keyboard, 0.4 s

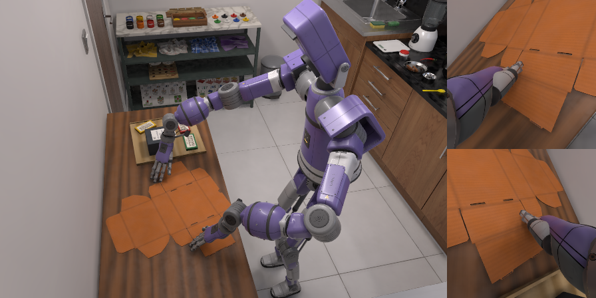R -223 1175 1162, 10 97 23, -43 25 -87, 28, tips 56 104 74, 26 141 100, 5 154 101, -17 145 98. L 13 1176 746, 25 97 -3, 96 -25 -9, 30, tips 56 -104 74, 26 -142 99, 4 -156 99, -17 -145 97. Base. Camera 2030, 2 67 74, 100 -2 0

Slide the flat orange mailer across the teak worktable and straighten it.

R> x2 middle -1 1 1 L> s1 x1 index 0 1 0 middle 0 2 2
